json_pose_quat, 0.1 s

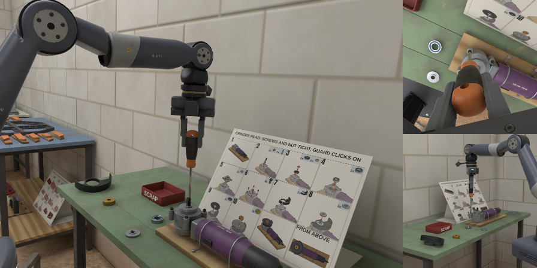R 586 139 248, 1 0 -100, 91 -41 1, 31. Camera 348 -617 411, 32 93 -17, 95 -32 6
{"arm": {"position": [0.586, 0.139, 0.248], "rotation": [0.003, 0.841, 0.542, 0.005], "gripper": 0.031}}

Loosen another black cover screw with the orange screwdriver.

{"arm": {"position": [0.586, 0.139, 0.245], "rotation": [0.004, 0.674, 0.739, 0.001], "gripper": 0.000}}
